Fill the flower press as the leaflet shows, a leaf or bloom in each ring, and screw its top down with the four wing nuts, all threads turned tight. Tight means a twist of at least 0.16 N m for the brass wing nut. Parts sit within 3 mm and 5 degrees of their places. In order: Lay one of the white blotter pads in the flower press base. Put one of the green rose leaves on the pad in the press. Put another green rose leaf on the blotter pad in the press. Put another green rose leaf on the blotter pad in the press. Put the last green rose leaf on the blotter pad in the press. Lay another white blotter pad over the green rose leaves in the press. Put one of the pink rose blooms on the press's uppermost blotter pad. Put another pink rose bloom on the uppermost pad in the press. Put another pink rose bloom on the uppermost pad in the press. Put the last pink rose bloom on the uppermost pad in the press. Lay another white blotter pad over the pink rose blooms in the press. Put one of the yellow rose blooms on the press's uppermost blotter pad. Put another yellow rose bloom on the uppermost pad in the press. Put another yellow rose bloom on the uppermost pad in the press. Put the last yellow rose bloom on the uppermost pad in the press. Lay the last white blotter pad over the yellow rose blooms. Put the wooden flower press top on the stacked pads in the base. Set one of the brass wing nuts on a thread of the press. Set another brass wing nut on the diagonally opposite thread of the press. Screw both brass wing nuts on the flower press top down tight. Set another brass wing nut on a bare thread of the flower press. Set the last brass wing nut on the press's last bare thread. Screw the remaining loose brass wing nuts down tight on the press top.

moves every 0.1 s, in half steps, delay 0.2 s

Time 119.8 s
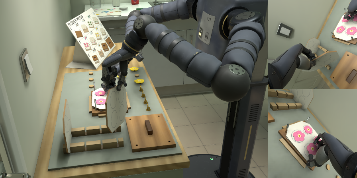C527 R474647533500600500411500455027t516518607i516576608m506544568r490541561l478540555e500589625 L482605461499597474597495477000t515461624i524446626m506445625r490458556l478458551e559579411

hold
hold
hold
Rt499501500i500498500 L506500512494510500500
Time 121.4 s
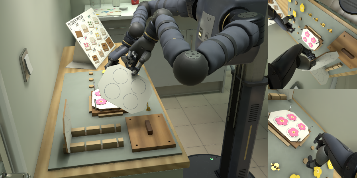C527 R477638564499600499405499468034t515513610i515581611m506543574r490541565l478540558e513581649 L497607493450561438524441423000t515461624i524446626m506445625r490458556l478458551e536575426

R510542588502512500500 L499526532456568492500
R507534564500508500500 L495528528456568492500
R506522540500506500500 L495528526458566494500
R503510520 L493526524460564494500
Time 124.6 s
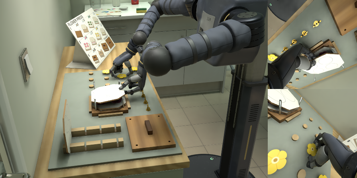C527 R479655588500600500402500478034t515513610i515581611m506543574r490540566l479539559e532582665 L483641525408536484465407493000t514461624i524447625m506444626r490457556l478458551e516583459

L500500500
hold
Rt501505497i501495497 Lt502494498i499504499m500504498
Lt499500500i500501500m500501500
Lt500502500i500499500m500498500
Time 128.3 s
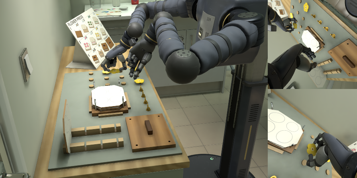C527 R472635559500600500400500493027t516518607i516576608m506544568r490541561l478540555e507583641 L497610495463568437543453423014t515467624i524438625m506439625r490460566l479461560e533576429

R469522383500518500500e462520369 L395490426542438508500
R471530387500516502500e477522373 L393494428540440506500e512524495
R474534395500514502500e489520380 L393496428538442506500
R478530415500512502500e498514402 L393498428538442508500
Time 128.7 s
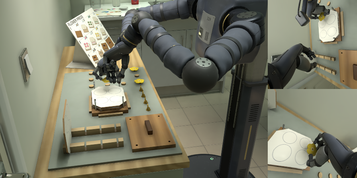C527 R465636533501600500400501506027t516518607i516576608m506544568r490541561l478540555e496586612 L478607478489587452581480445014t515467624i524438625m506439625r490460566l479461560e542579421

R485522441498508502500 L395496428538442508500
R491514466498504502500 L399500434538444506500
R495506488 L403508438534446507500
L426520453526458507500
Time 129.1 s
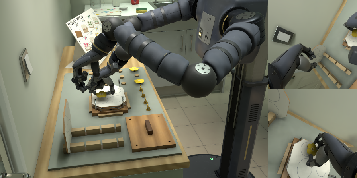C527 R461642513500600500401500516027t516518607i516576608m506544568r490541561l478540555e495589590 L455607462501598479599496484014t515467624i524438625m506439625r490460566l479461560e540582423

L459530476514478505500
L484528493504492502500
hold
L500502504
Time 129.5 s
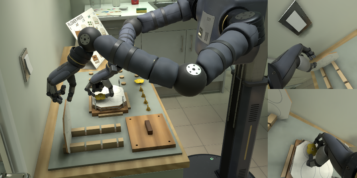C527 R460643512500600500401500516027t516518607i516576608m506544568r490541561l478540555e495589588 L439612452501600501599499515014t515467624i524438625m506439625r490460566l479461560e536585428

hold
hold
hold
hold
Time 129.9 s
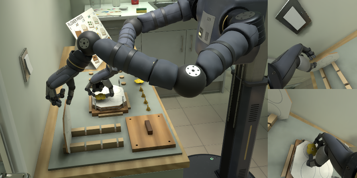C527 R461643512500600500401500516027t516518607i516576608m506544568r490541561l478540555e495589588 L439613452500600500599500515014t515467624i524438625m506439625r490460566l479461560e536586428

L500500502
hold
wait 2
R500508500
R502516500
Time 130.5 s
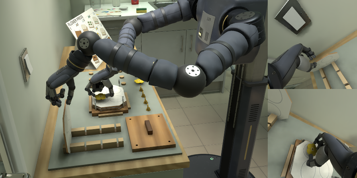C527 R461643512500600500401500516027t516518607i516576608m506544568r490541561l478540555e495589588 L439613452500600500599500515014t515467624i524438625m506439625r490460566l479461560e536586429

R502518500500500498500
R500512500
R500506500
hold
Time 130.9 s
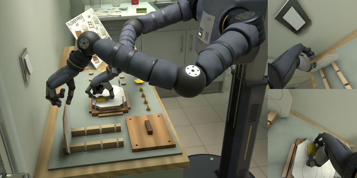C527 R461646512501600500401501516027t516518607i516576608m506544568r490541561l478540555e496591588 L439613452500600500599500515014t515467624i524438625m506439625r490460566l479461560e536586429

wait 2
Rt500501500i500498500
Rt501500500i500499500
Rt500498500i500502500
Rt499497501i499503501
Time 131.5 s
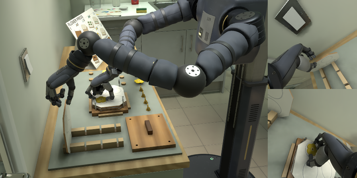C527 R461647511500600500401501516027t516518607i516576608m506544568r490541561l478540555e496591588 L439613452500600500599500515014t515467624i524438625m506439625r490460566l479461560e536586429

Rt498496503i499504503m500500501r500500501l500500501
Rm500500503r500500502l500499502
Rm500500504l501499503
Rt500499500i500501500r500500502
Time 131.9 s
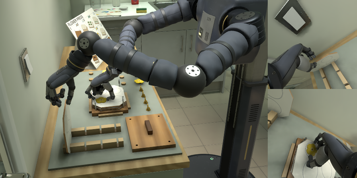C527 R461647511500600500401500516032t515515609i515579610m506543569r490541561l478540555e496591588 L439613452500600500599500515014t515467624i524438625m506439625r490460566l479461560e536586429

R500496504m500500502r500500502
R500486510500498500500l500500501
R499476530500492500500m500500501r500499501
R499474562500484500500m500500501r500499501l500500501
